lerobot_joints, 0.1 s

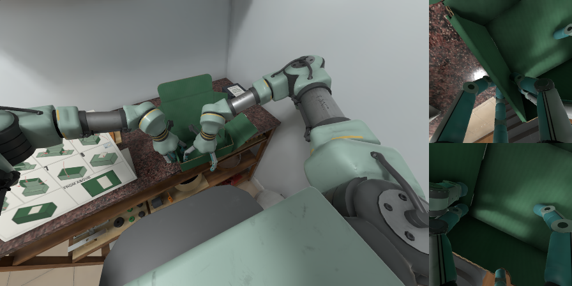R joints 94 37 -117 116 -116 61 -19, 434 -120 845, 5 24 -97, -12 -96 -24, 125, tips 0 -70 147, 61 36 147, -61 35 146. L joints 93 13 -111 96 -108 73 -28, 473 -17 866, 1 -14 -99, 2 -99 14, 16, tips 0 27 147, 9 -5 147, -9 -5 147. Torso joints 363. Base. Head -24 51. Camera 93 -32 1391, 57 -25 -78, -41 -91 0
{"right_j1.pos": 93.5, "right_j2.pos": 37.5, "right_j3.pos": -117.4, "right_j4.pos": 116.2, "right_j5.pos": -116.3, "right_j6.pos": 61.2, "right_j7.pos": -19.0, "right_grip.pos": 88, "right_thumb_x.pos": 0.0, "right_thumb_y.pos": -70.2, "right_thumb_z.pos": 146.5, "right_index_x.pos": 61.3, "right_index_y.pos": 35.7, "right_index_z.pos": 146.5, "right_middle_x.pos": -60.8, "right_middle_y.pos": 35.2, "right_middle_z.pos": 146.3, "left_j1.pos": 93.4, "left_j2.pos": 12.7, "left_j3.pos": -110.9, "left_j4.pos": 95.5, "left_j5.pos": -108.1, "left_j6.pos": 72.7, "left_j7.pos": -27.7, "left_grip.pos": 11, "left_thumb_x.pos": 0.0, "left_thumb_y.pos": 26.9, "left_thumb_z.pos": 147.3, "left_index_x.pos": 9.3, "left_index_y.pos": -5.5, "left_index_z.pos": 147.1, "left_middle_x.pos": -9.1, "left_middle_y.pos": -5.1, "left_middle_z.pos": 147.0, "t1.pos": 363.1, "forward.pos": 0.0, "left.pos": 0.0, "turn_left.pos": 0.0, "pan.pos": -24.2, "tilt.pos": 51.5}

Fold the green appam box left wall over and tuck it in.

{"right_j1.pos": 92.1, "right_j2.pos": 37.7, "right_j3.pos": -117.1, "right_j4.pos": 114.2, "right_j5.pos": -112.6, "right_j6.pos": 59.8, "right_j7.pos": -22.7, "right_grip.pos": 86, "right_thumb_x.pos": 0.0, "right_thumb_y.pos": -70.1, "right_thumb_z.pos": 146.5, "right_index_x.pos": 58.4, "right_index_y.pos": 32.7, "right_index_z.pos": 148.0, "right_middle_x.pos": -61.1, "right_middle_y.pos": 35.3, "right_middle_z.pos": 146.3, "left_j1.pos": 92.8, "left_j2.pos": 11.6, "left_j3.pos": -111.7, "left_j4.pos": 94.1, "left_j5.pos": -108.3, "left_j6.pos": 73.0, "left_j7.pos": -27.9, "left_grip.pos": 0, "left_thumb_x.pos": 0.0, "left_thumb_y.pos": 25.6, "left_thumb_z.pos": 146.9, "left_index_x.pos": 4.7, "left_index_y.pos": -3.3, "left_index_z.pos": 146.3, "left_middle_x.pos": -4.1, "left_middle_y.pos": -2.1, "left_middle_z.pos": 147.0, "t1.pos": 362.7, "forward.pos": 0.0, "left.pos": 0.0, "turn_left.pos": 0.0, "pan.pos": -24.2, "tilt.pos": 51.5}
